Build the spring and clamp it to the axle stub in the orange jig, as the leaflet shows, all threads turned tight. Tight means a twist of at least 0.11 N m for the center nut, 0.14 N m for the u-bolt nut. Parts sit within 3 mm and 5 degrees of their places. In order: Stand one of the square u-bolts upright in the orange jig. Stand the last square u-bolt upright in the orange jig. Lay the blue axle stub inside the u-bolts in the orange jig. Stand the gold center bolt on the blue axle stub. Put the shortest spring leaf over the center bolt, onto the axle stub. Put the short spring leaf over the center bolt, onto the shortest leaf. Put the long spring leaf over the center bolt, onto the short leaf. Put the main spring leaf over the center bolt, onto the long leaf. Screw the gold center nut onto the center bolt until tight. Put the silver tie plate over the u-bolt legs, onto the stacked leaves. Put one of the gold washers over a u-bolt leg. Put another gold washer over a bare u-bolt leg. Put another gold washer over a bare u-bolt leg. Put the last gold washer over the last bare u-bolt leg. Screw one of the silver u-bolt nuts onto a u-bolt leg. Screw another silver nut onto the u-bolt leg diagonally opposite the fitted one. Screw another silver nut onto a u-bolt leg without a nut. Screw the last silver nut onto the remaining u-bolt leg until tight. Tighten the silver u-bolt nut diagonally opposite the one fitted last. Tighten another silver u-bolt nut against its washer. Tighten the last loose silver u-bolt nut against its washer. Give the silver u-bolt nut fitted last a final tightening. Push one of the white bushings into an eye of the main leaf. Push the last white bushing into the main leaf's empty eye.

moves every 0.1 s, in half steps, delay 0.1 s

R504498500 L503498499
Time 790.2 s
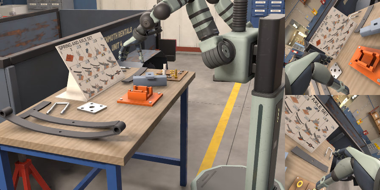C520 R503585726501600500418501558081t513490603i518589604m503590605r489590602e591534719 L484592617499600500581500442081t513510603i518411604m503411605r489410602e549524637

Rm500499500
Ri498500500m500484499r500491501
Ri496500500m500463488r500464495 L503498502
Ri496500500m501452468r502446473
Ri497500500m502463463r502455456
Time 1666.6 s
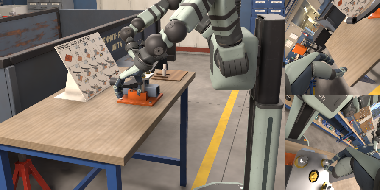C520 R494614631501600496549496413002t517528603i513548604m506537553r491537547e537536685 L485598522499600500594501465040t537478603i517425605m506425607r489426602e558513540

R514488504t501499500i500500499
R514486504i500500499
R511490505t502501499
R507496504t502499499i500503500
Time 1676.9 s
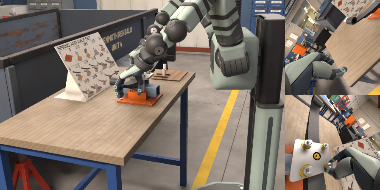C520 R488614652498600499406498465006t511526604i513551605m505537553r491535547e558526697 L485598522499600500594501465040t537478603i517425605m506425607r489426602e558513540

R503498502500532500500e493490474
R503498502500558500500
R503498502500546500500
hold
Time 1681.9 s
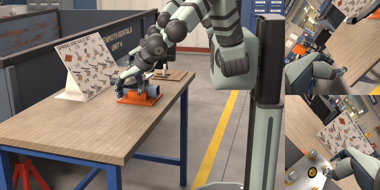C520 R486611651497600502408497540018t513518605i513560605m506537562r491534555e553518669 L485598522499600500594501465040t537478603i517425605m506425607r489426602e558513540

hold
R509508508t500501500i500499500
R514516511500498500500
R512510510500494500500
R506500506500484500500
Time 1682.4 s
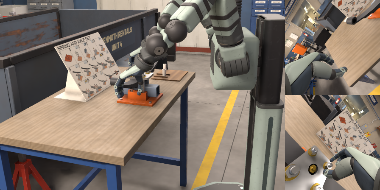C520 R488613652497600502408497539017t513519605i513560605m506537562r491534555e553518670 L485598522499600500594501465040t537478603i517425605m506425607r489426602e558513540

R502494504500450500500
R503492502500414500500
R504494505498398499500
R503496507499394502500
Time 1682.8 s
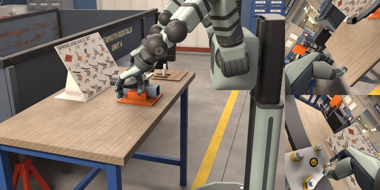C520 R488613652498600501400498505016t513519605i513560605m506537562r491534555e556520684 L485598522499600500594501465040t537478603i517425605m506425607r489426602e558513540

R501498503499388502500e508562603
R500500500501384503500
R500500500501382503500
R502498501502382501500
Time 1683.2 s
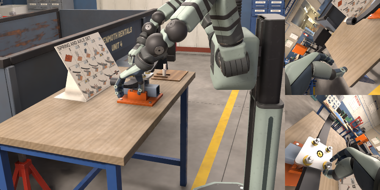C520 R488612652498600497435497424016t513519605i513560605m506537562r491534555e559531705 L485598522499600500594501465040t537478603i517425605m506425607r489426602e558513540

R502498501502382501500
R503498499500382500500
R503500499500382500500
R504502500500382500500
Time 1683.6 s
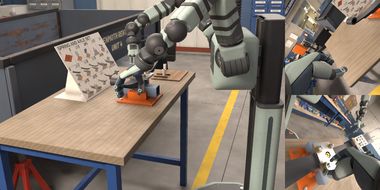C520 R488612652501600496505496400016t513519605i513560605m506537562r491534555e546536700 L485598522499600500594501465040t537478603i517425605m506425607r489426602e558513540

R504504500500382500500
R503506499500382500500
R503506499500408500500
R504502500501450498500
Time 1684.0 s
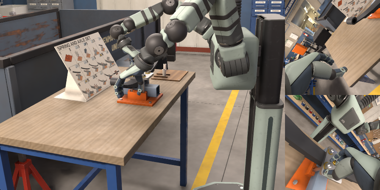C520 R488613652503600496579495439016t513519605i513560605m506537562r491534555e532541682 L485598522499600500594501465040t537478603i517425605m506425607r489426602e558513540

R506500502500482500500
hold
hold
R502498501502500501500
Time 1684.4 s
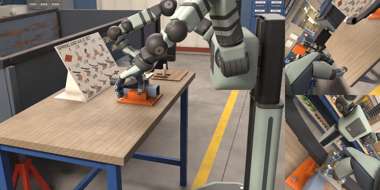C520 R488614652504600497591495459016t513519605i513560605m506537562r491534555e529543677 L485598522499600500594501465040t537478603i517425605m506425607r489426602e558513540

hold
R502498501500500500500
hold
Rt500501500i500499500
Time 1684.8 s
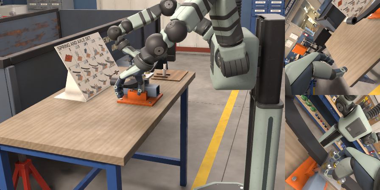C520 R488614652504600498591495459016t513519605i513560605m506537562r491534555e529543677 L485598522499600500594501465040t537478603i517425605m506425607r489426602e558513540

R502502501t500504500i500496500
R503504499501500498500t500505500i500495500
Rt500505500i500495500
Rt500505500i500494500
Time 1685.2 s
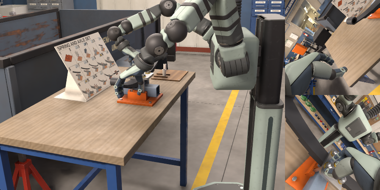C520 R488614652505600498591495459011t513523605i513556606m506537562r491534555e529543677 L485598522499600500594501465040t537478603i517425605m506425607r489426602e558513540

Rt500500499i501494500
Rt500502499i500497499
Rt501516495i502485495m500500499r500500499
R502500501500502500500t503529489i505475488m500500497r500500497
R502500501500506500500t504535484i507469483
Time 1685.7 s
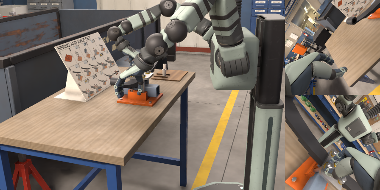C520 R488614652505600498591495459008t513524604i513553605m506537562r491534555e529543676 L485598522499600500594501465040t537478603i517425605m506425607r489426602e558513540

R502498501499510502500t504533484m500500497
R501498498499524502500t503532484i507469483m500500497r500500498
R500498496500544500500i507469482r500500498
R500498496500542500500m500500497r500500498
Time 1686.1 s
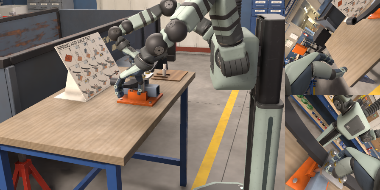C520 R488614653505600498587495451004t514528604i513552605m506537558r491534552e530543679 L485598522499600500594501465040t537478603i517425605m506425607r489426602e558513540

R499498494501522503500
Rm500500497r500501498
hold
hold
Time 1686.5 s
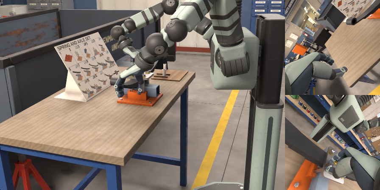C520 R488614653505600498576495436004t513528604i514551605m506537555r491534550e532542683 L485598523499600500594501465040t537478603i517425605m506425607r489426602e558513540

Rm500501498r500501498
hold
R497498493499502502500
R497498493499506502500
R495498492499510502500
hold
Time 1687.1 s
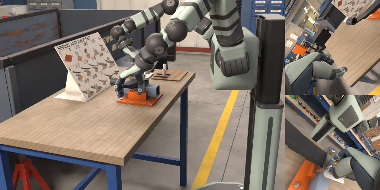C520 R488614653505600497576495435004t513528604i514551605m506538553r491536547e532542683 L485598523499600500594501465040t537478603i517425605m506425607r489426602e558513540

hold
R495498492501502503500
hold
hold
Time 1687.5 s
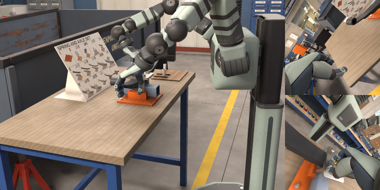C520 R488614653505600497574494433004t512528604i514551605m506538552r491536547e532542684 L485598523499600500594501465040t537478603i517425605m506425607r489426602e558513540

hold
hold
hold
Rt506530484
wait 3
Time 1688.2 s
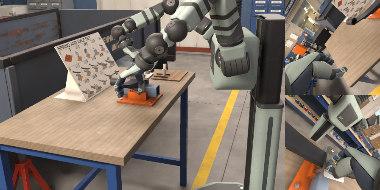C520 R488614653505600497574495433004t513528604i514551605m506538552r491536547e532542684 L485598523499600500594501465040t537478603i517425605m506425607r489426602e558513540

hold
hold
hold
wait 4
Rt504529485
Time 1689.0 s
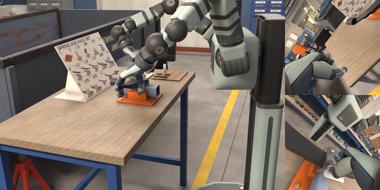C520 R488614653505600497574495433003t514529603i514551605m506538552r491536547e532542684 L485598523499600500594501465040t537478603i517425605m506425607r489426602e558513540

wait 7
R497496493t503522491i504475488
R497496493501504503500t501508498i501491497
R497494493499508502500t500499500i500501500
R499492494499518502500
R499490494501552503500t500500499i500501500
R501488498502588501500t500501499i500500499
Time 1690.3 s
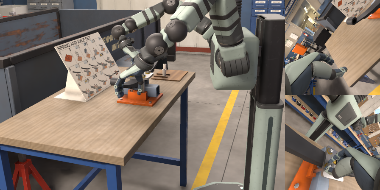C520 R488614652504600497570495428007t515526604i514554606m506538552r491536547e533541685 L485598522499600500594501465040t537478603i517425605m506425607r489426602e558513540

R506492502500606500500t500499499i500502499e567482581
R508498503500610500500t499495500i499506500m500499503r500499502e571486579
R507504500500608500500t499493500i499507500m500499506r500499504
R502506497499602502500t499495501i499504501m500498506r500499504
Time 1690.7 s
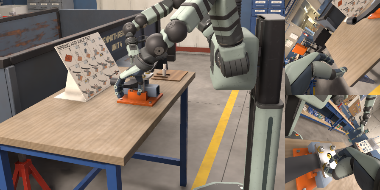C520 R488613652502600497506497400010t514524603i514556605m506538553r491536547e546537700 L485598522499600500594501465040t537478603i517425605m506425607r489426602e558513540

R499504497499570502500i499501500m500499506r500499505
R500502500502534501500m500500504r500499504
Rm500501503r500499504
R500500500500502500500
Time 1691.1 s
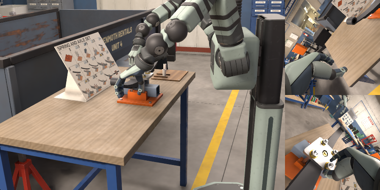C520 R489614652500600497455497411017t513518604i513560605m506536560r491534553e555535706 L485598522499600500594501465040t537478603i517425605m506425607r489426602e558513540

hold
hold
R503498499499496502500t499502500i500499500m499500501
R500498500499492502500t499505500i500496500
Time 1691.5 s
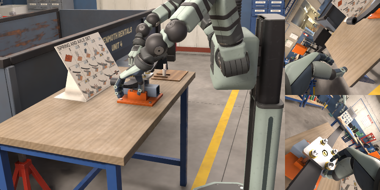C520 R488614652500600497454497411017t513519604i513560605m506537562r491533555e555535706 L485598522499600500594501465040t537478603i517425605m506425607r489426602e558513540

R500498500499494502500
Rt500505500i500496500
Rt500504500i500495500
Rt500504500
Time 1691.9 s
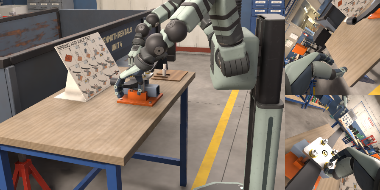C520 R488614652499600496458496409011t512523604i513557605m505537562r491533555e554535706 L485598522499600500594501465040t537478603i517425605m506425607r489426602e558513540

Rt500504500i500495500
R502500501500502500500t501506498i501494498
R502500501500506500500t502519493i503481493m500500498r500500498
R502500501500516500500t504530486i506471485m500500497
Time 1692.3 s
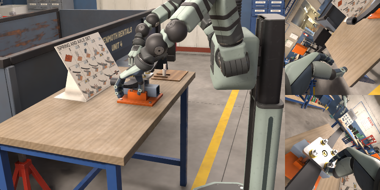C520 R488614652499600496457496410007t512525605i513554606m505537562r491533555e554535706 L485598522499600500594501465040t537478603i517425605m506425607r489426602e558513540

R503498499500546500500t504532484i506469483r500500497
R503498499500570500500t505532484i507468483m500500497
R502498501501552503500i506469483r500500498
Rm500500497r500500498
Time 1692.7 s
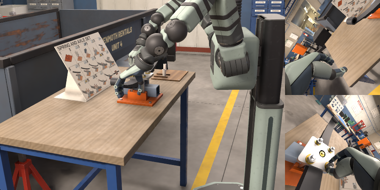C520 R489614651498600497429496430004t507528604i514552605m505537559r491534552e557533706 L485598522499600500594501465040t537478603i517425605m506425607r489426602e558513540

R498498503500504500500t512532483r500500498
hold
R501498503t513532483m500500498r500501498
hold
hold
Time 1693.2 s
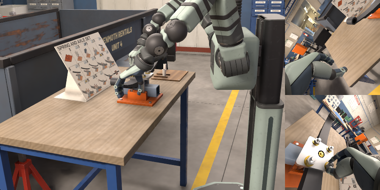C520 R488614652498600497426496433004t507528603i515551605m505537556r491534550e558532706 L485598522499600500594501465040t537478603i517425605m506425607r489426602e558513540

Rt514532483m500500498r500501498
hold
R500498504500504500500
R500498504500506500500t514533483m500501499r500501499
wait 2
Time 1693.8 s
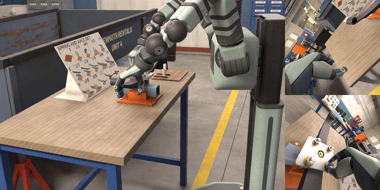C520 R488614652498600497425496434004t507527604i515551605m505537554r491535547e558532706 L485598522499600500594501465040t537478603i517425605m506425607r489426602e558513540

Rt516533483i505471484
hold
hold
R500498504500504500500
R498498506500508500500
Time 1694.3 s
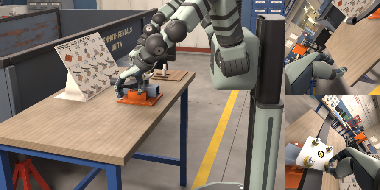C520 R488614652498600497425496434005t508527604i514551605m505538553r491536547e558532706 L485598522499600500594501465040t537478603i517425605m506425607r489426602e558513540

Rt517533482
hold
hold
hold
hold
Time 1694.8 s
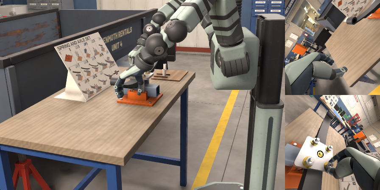C520 R488614652498600497423496436005t509527604i514551605m505538553r491536547e558531705 L485598522499600500594501465040t537478603i517425605m506425607r489426602e558513540

R500498504502504501500
R498498506502508501500t517534481i506471485
hold
hold
hold
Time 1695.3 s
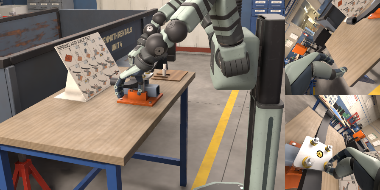C520 R488614652497600498422497438005t509527604i514552605m505538553r491536547e558531705 L485598522499600500594501465040t537478603i517425605m506425607r489426602e558513540

R500500507500506500500
R500500507500508500500
hold
hold
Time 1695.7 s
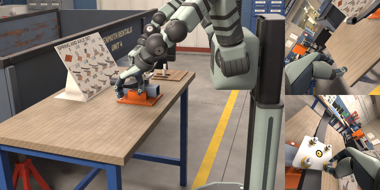C520 R487614654497600499419497441002t515529604i513550605m505538553r491536547e558531705 L485598522499600500594501465040t537478603i517425605m506425607r489426602e558513540

Rt509530483i506474486
Rt498525487i504484490
R501494479i503486491
Rt497522489i503487492
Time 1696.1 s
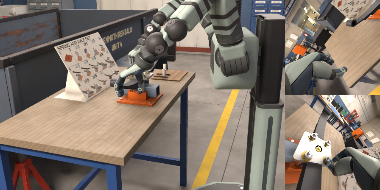C520 R488614656497600498419497442000t521537601i516535599m505538553r491536547e559531705 L485598523499600500594501465040t537478603i517425605m506425607r489426602e558513540

Rt496512495i501496497m500500502r500499502
Rt493495501i498513504m500500504r500498505
Rt491483502i497523505m500499505r500499505
Rt491483502i497524505m500499507r500499505
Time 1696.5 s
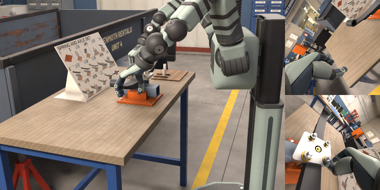C520 R487614656497600498419497442000t522536602i516536600m505538555r491535549e559531705 L485598523499600500594501465040t537478603i517425605m506425607r489426602e557513540

Ri497527506r500499505
Rt496494501i496530507m500499503
Ri496534507m500500502r500500502
Ri496538506
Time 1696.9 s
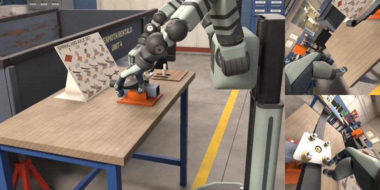C520 R488614656497600498419497442006t513519604i515539599m505536562r491533555e559531705 L486598523499600500594501465040t537478603i517425605m506425607r489426602e557513540

Ri496542505
Ri497545504
Ri497548503
Ri497549502
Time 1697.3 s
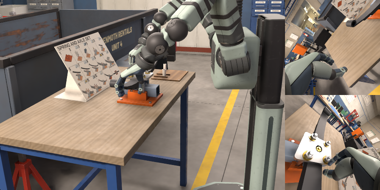C520 R488614656497600499419497442008t513519605i515543600m505537563r491534556e559531705 L486597523499600500594501465040t537478603i517425605m506425607r489426602e557513540

Ri497549502
Ri497549501
hold
hold
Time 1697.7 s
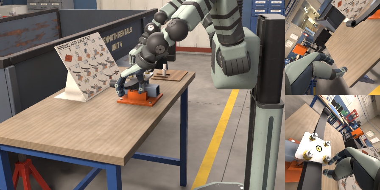C520 R488613656497600499419497442010t513519605i514546602m505537563r491534556e559531705 L486597523499600500594501465040t537478603i517425605m506425607r489426602e557513539

Ri498547499
hold
hold
hold
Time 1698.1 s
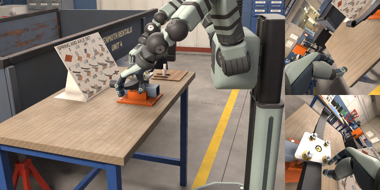C520 R488613656497600499419497442010t513519605i514545602m505537563r491534556e559531705 L486597523499600500594501465040t537478603i517425605m506425607r489426602e557513539

Ri499546499
hold
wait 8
Ri499546500
hold
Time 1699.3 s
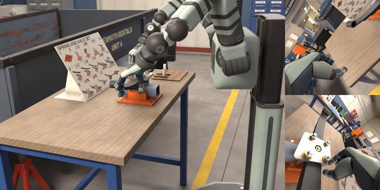C520 R488613656497600498419497442010t513519605i514546602m505537563r491534556e559531705 L486597523499600500594501465040t537478603i517425605m506425607r489426602e557513539

hold
hold
hold
Ri500545499
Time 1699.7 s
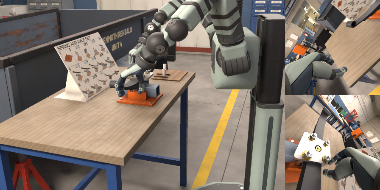C520 R488613656497600498419497442011t513519605i514547603m505537563r491534556e559531705 L486597523499600500594501465040t537478603i517425605m506425607r489426602e557513539

hold
Ri500489501
Ri499473503
Ri499473502
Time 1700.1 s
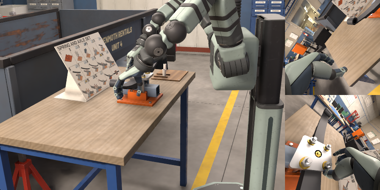C520 R486614652497600498420497441028t513519605i513582605m505537563r491534556e558531704 L485598521499600500594501466040t537478603i517425605m506425607r489426602e558513539

Ri500485499
Ri500494499
hold
hold
